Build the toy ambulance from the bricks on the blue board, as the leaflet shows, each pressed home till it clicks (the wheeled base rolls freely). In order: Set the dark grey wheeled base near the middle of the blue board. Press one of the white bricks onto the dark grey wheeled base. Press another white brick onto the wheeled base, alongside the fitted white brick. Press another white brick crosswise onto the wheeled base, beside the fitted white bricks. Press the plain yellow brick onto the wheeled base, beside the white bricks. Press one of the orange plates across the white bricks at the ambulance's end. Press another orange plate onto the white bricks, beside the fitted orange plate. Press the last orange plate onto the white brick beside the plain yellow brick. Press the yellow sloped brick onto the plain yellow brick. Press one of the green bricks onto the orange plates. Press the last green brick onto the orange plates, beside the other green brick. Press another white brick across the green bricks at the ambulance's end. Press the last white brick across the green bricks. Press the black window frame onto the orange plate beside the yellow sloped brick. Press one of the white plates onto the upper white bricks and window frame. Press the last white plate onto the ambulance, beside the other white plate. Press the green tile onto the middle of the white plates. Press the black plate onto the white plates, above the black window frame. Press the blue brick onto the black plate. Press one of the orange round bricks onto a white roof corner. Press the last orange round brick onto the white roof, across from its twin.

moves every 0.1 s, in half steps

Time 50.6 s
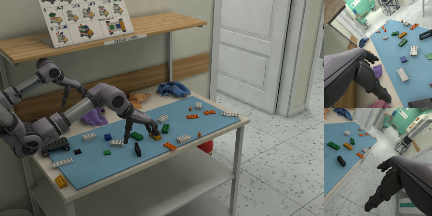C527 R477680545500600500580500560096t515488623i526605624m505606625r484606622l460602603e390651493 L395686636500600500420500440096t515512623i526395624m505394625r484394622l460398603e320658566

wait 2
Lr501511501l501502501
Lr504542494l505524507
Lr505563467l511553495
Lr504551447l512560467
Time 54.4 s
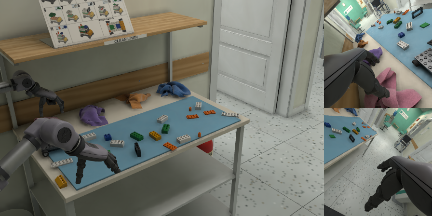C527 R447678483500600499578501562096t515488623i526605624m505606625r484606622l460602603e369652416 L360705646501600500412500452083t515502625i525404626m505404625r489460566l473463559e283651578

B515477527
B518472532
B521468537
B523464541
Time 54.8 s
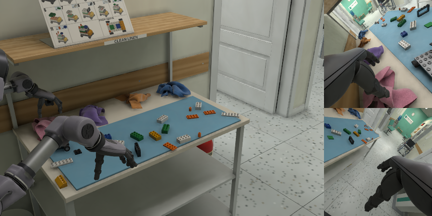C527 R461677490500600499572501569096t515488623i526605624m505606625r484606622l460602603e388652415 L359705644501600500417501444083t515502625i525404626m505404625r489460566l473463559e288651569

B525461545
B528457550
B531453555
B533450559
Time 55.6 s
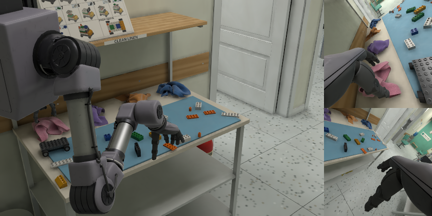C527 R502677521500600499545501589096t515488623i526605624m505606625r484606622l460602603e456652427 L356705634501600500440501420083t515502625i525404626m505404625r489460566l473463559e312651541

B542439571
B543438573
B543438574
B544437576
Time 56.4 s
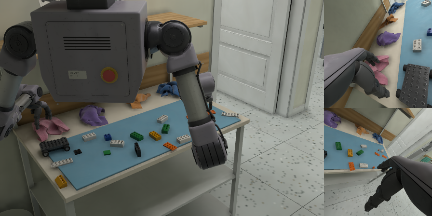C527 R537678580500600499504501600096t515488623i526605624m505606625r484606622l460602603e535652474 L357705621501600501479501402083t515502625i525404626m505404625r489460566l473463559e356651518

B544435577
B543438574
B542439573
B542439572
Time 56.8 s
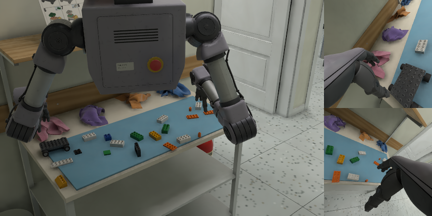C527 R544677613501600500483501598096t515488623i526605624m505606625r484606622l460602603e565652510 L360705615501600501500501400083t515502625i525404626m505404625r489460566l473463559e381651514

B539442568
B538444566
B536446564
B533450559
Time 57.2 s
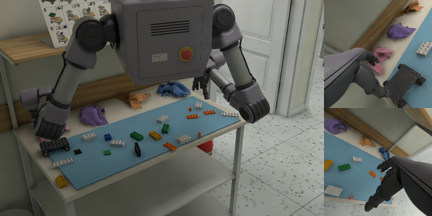C527 R545677643501600500465501593096t515488623i526605624m505606625r484606622l460602603e584652546 L363705611500600501519501402083t515502625i525404626m505404625r489460566l473463559e403651515

B531453555
B530455553
B527458548
B524463543
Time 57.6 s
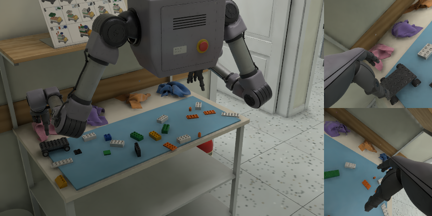C527 R542677664501600500453501588096t515488623i526605624m505606625r484606622l460602603e595652577 L366705608500600501531501405083t515502625i525404626m505404625r489460566l473463559e420651519

B522466539
B518471534
B516475529
B513479525
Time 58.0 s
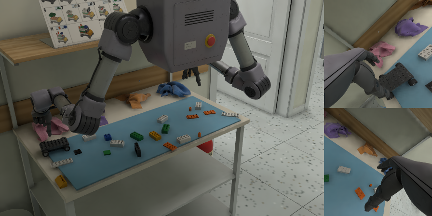C527 R537677680501600500443501582096t515488623i526605624m505606625r484606622l460602603e599652598 L368705605500600501542500409083t515502625i525404626m505404625r489460566l473463559e432651523

B510483519
B507488514
B504493508
hold
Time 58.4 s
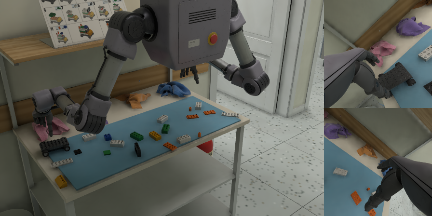C527 R535677686500600500440500580096t515488623i526605624m505606625r484606622l460602603e600652607 L369705604500600501545500411083t515502625i525404626m505404625r489460566l473463559e436651525

hold
hold
hold
hold
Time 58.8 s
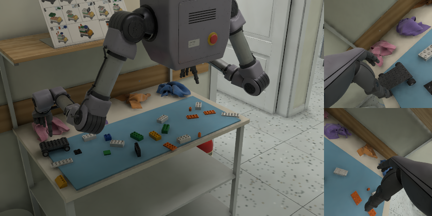C527 R535677685500600500440500580096t515488623i526605624m505606625r484606622l460602603e600652607 L369705604500600500545500411083t515502625i525404626m505404625r489460566l473463559e436651525

L505514507
L510532512498500500500
L512550514
L510560512498502500500
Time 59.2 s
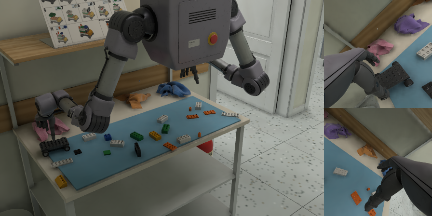C527 R535677685500600500440500580096t515488623i526605624m505606625r484606622l460602603e600652607 L371711606501600500545499411083t515502625i525404626m505404625r489460566l473463559e439653529

L505564509
L503562505
L502552502
L502540500500498500500
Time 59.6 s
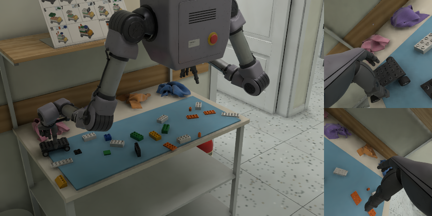C527 R535677685500600500440500580096t515488623i526605624m505606625r484606622l460602603e600652607 L372724607501600499544499410083t515502625i525404626m505404625r489460566l473463559e441656536

L500524500
L500508500500500500500
hold
hold
L498500500t500499500i500501500m500502500
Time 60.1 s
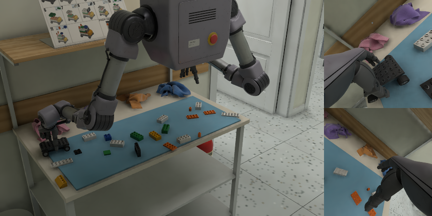C527 R535677685500600500440500580096t515488623i526605624m505606625r484606622l460602603e600652607 L372726607501600499544499410083t515502625i525404626m505404625r489460566l473463559e441656537

Lt500495500i500504500m500505500
Lt500492500i499507500m500508500
Lt500490500i499510500m500510500
Lt500489500i499511500m500511500
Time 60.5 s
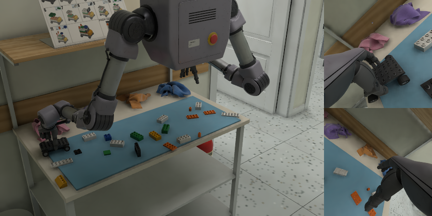C527 R535677685500600500440500580096t515488623i526605624m505606625r484606622l460602603e600652607 L371726607501600499544499410068t515495625i524411626m505412625r489460566l473463559e441656537

L500498500t500499500i500499500m500501500
L500490500t500490500i500503500m500504500l500500499
L502480500t501475497i499510499m500511498r500500497l500500498
L502470500t503462492i499518498m500518496l500500497
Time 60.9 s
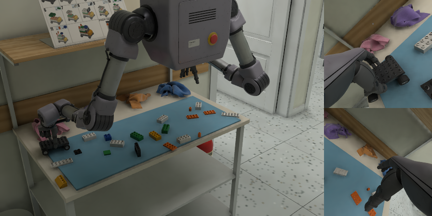C527 R535677685500600500440500580096t515488623i526605624m505606625r484606622l460602603e600652607 L372724608501600499544499410059t515489625i524415626m505415625r489460564l473462558e441656536

L500468500t503465492m500519495r500500497
L500478500t503463491i498520498m500522495r500500497l500500498
L500492500l500500498
Lr500500497l500500498
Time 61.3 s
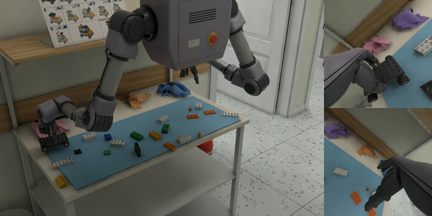C527 R535677685500600500440500580096t515488623i526605624m505606625r484606622l460602603e601652607 L372720607501600499544499410058t514488625i524416626m505416625r489460561l473462555e441655534

Lt503465491i499518497m500520495r500499497l500500498
L500496500t503468493i499516498m500518496l500499498
L506488503500504500500t503472495i499514499m500516497r500499498l500499498
L515478509500512500500t503474496i499512499m500514497r500499498l500499498
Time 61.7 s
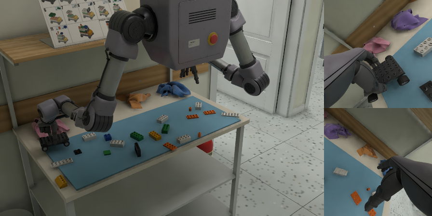C527 R535677685500600500440500580096t515488623i526605624m505606625r484606622l460602603e600652607 L372718608501600499543499409058t514489625i524416625m505416625r488459557l473462553e441655534

L527474517500520500500t503477496i499511499
L538476525500528500500t502478497i499511499m500513498r500499499l500499499
L545480530500534500500r500498499
L549484533500538500500t502473495i499513499m500515497l500499499
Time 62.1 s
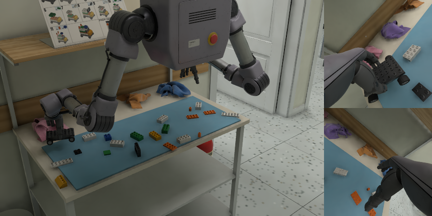C527 R535677685500600500440500580096t515488623i526605624m505606625r484606622l460602603e600652607 L379714612500600499526499404058t515490624i524416625m505417625r488458556l472461551e442656534

L551488533500540498500t503469494i499514499m500516497
L551492533500540498500t503466493i499516498m500517496
L551494531500538498500t503465492m500518495
L551496531500538500500t503466493m500518496
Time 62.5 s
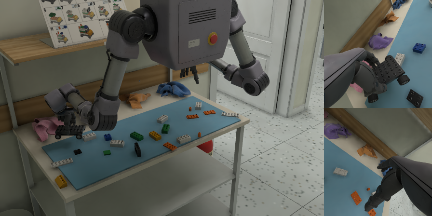C527 R535677685500600500440500580096t515488623i526605624m505606625r484606622l460602603e600652607 L391712619500600499496499400058t515489624i524416625m505417625r488457555l472460551e444657539

L551498533502538500500t503467493
L551498533502538498500t503468494i499515499m500517497
L551500531500538498500t502470495i499514499m500515497
L551500533500540500500t502472495i499513499
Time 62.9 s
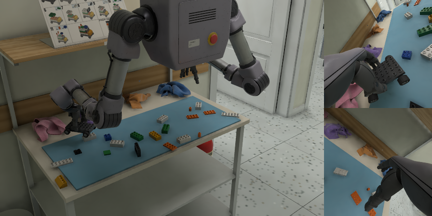C527 R535677685500600500440500580096t515488623i526605624m505606625r484606622l460602603e600652607 L401712626500600500469500405058t515489624i524416625m505417625r488457555l472460551e448659547

L551502533500540500500t502474496i499512499m500514497
L551504531500538500500
L551504531500538500500
L551506533500536498500
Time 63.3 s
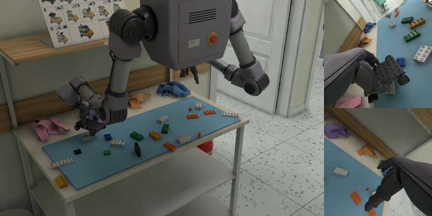C527 R535677685501600500440500580096t515488623i526605624m505606625r484606622l460602603e600652607 L412713633499600500444500417058t515489624i524416625m505417625r488457555l472460551e452659556

L551508533498538498500
L547508531498536500500t502471495i499513499m500515497
L544510528500534500500t503469494i499514498m500516496
L537512523500526500500i499515498m500517496
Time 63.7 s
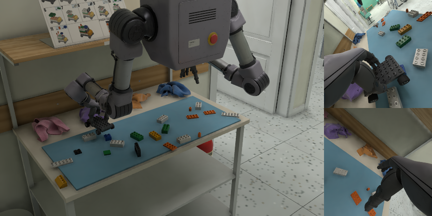C527 R535677685501600500440500580096t515488623i526605624m505606625r484606622l460602603e600652607 L422715639500600500425500434058t515489624i524417625m505417625r488457555l472460551e456658567

L526514515500520500500
L516514511500514500500i499514499m500516497
L507510505
Lt502471495i499513499m500515497
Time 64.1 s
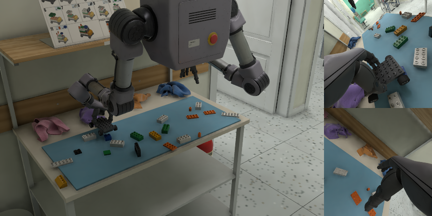C527 R535677685500600500440500580096t515488623i526605624m505606625r484606622l460602603e600652607 L425718641500600500420500440058t515489624i524416625m505417625r488457555l472460551e458657572

hold
L500498500
hold
B498493500
B495480500
B492464500
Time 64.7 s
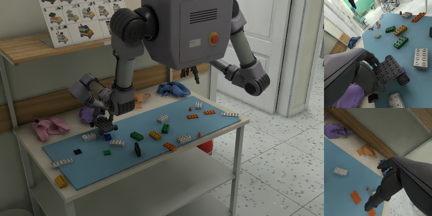C527 R536678686500600500440500580096t515488623i526605624m505606625r484606622l460602603e603652608 L425717641499600500420500440058t515489624i524416625m505417625r488457555l472460551e461657573

B490452500
B488443500
B486438501
B486438501
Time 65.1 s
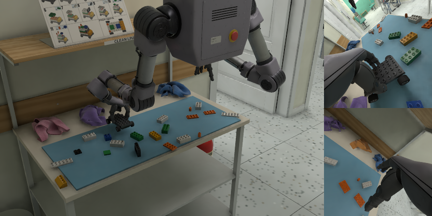C527 R558677696501600500440500580096t515488623i526605624m505606625r484606622l460602603e624652618 L448717651500600500420500440058t515489624i524416625m505417625r488457555l472460551e481657582

B487442501
B489450500
B492462500
B495474500
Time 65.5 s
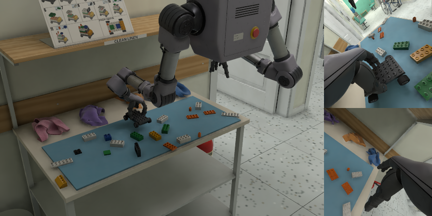C527 R577677704500600500440500580096t515488623i526605624m505606625r484606622l460602603e644652627 L466717659500600500420500440058t515489624i524416625m505417625r488457555l472460551e501657591

B498489500
hold
hold
hold
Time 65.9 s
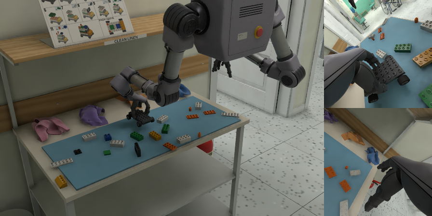C527 R580678706500600500440500580096t515488623i526605624m505606625r484606622l460602603e646652628 L470717661500600500420500440058t515489624i524416625m505417625r488457555l472460551e503657593

hold
hold
hold
L500506500
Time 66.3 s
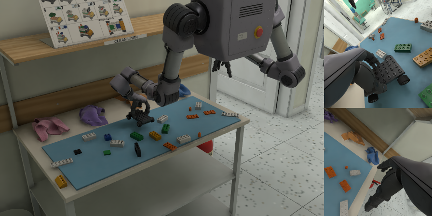C527 R581677706500600500440500580096t515488623i526605624m505606625r484606622l460602603e646652628 L470717661500600500420500440058t515489624i524416625m505417625r488457555l472460551e503657593

L502512500502502500500
L500520500
L500524500
L500526500
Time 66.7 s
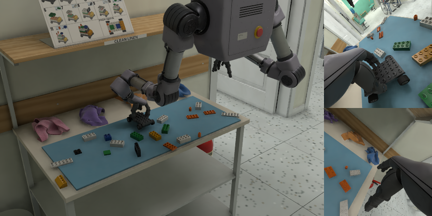C527 R581677706500600500440500580096t515488623i526605624m505606625r484606622l460602603e646652628 L470722661500600501420500440058t515489624i524416625m505417625r488457555l472460551e503657593

L500524500
L500520500
L500516500
L500510500
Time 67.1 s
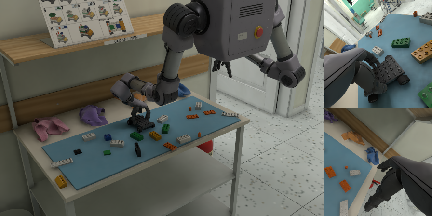C527 R581677706500600500440500580096t515488623i526605624m505606625r484606622l460602603e646652628 L470726661500600501420500440058t515489624i524416625m505417625r488457555l472460551e502657594

hold
hold
hold
L500502498t501485499i500507500m500508499
L500500498t500501500i500501500m500501500
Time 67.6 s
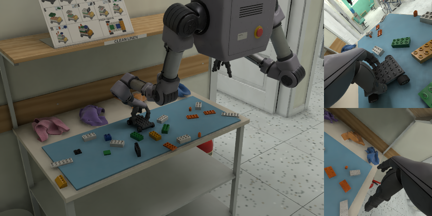C527 R581677706500600500440500580096t515488623i526605624m505606625r484606622l460602603e646652628 L470726661500600501420500440058t515489624i524416625m505416625r488457555l472460551e502657594

Li500499500m500499500
hold
L500500500t500499500i500499500m500499500
Lt500501500i500499500m500499500
